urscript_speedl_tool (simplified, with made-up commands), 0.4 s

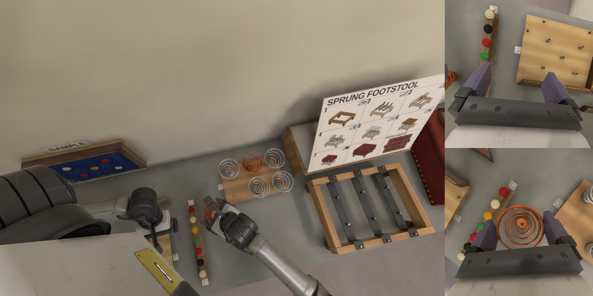R -30 769 34, -49 81 31, 53 0 85, 83. L -198 733 -46, 14 82 -55, -97 0 -24, 94. Base. Camera 872, 0 94 35, 100 0 0

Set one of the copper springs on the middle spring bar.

right: speedl(in_tool([0.011, 0.060, -0.192, -0.12, 0.00, 0.17]), a=5)
right: rq_move(57)
left: speedl(in_tool([0.000, 0.000, 0.000, 0.00, 0.00, 0.00]), a=5)
left: rq_move(0)
set_base([0.000, 0.000, 0.000])
